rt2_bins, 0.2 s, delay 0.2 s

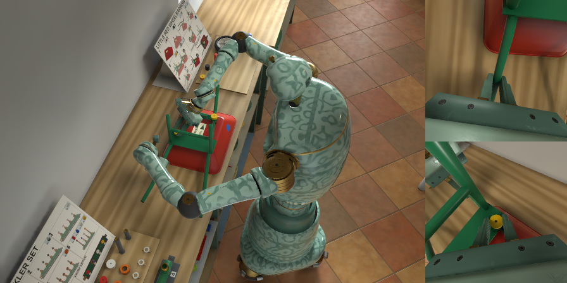R 538 17 959, 43 49 -76, 76 -65 0, 26. L 562 177 897, -5 -34 -94, -99 14 0, 15. Base. Camera 68 1038 2391, 17 -57 -80, -96 -30 0

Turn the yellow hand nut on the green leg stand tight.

0 128 128 127 129 129 153 160 128 128 128 128 128 128 254 128 128 128
